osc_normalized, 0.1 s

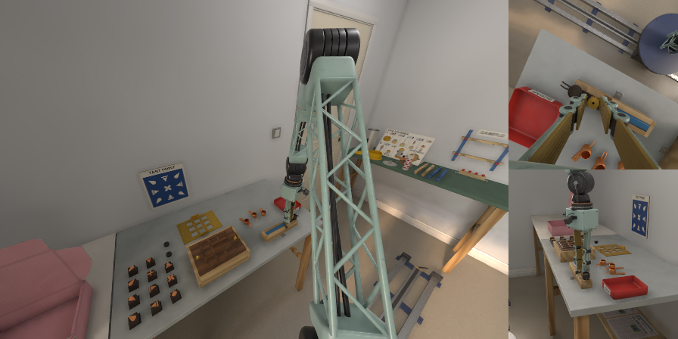R 563 -407 83, 0 0 -100, -36 93 0, 33. Camera 56 161 801, 74 -48 -48, -54 -84 0

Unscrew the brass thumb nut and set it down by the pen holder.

[0.000, 0.000, 0.000, 0.000, 0.000, -0.244, 0.63]
